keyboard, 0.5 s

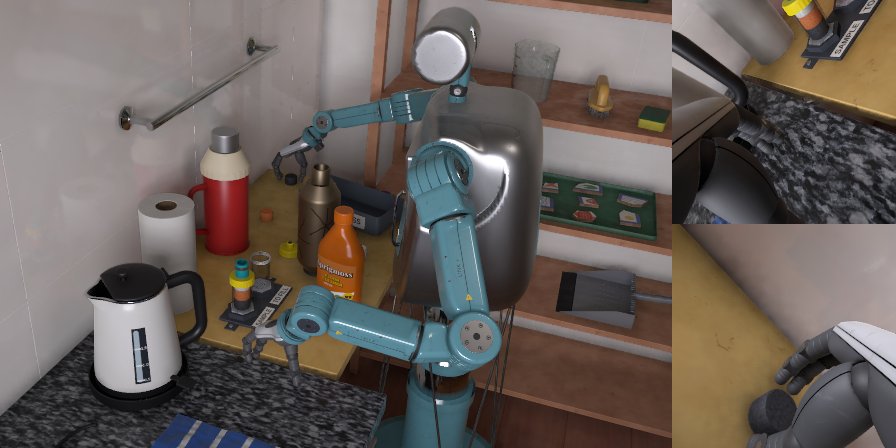R -89 1022 2154, 0 100 0, -97 0 23, 51, tips 15 14 124, 21 80 125, 4 80 125. L -69 967 1169, 0 100 0, 77 0 -64, 96, tips 15 12 123, 21 -106 124, 4 -106 125. Base. Camera 1849, 3 48 88, 100 -5 0

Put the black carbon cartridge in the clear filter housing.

R> x10 thumb 1 5 0 index 0 -5 0 middle 0 -4 0
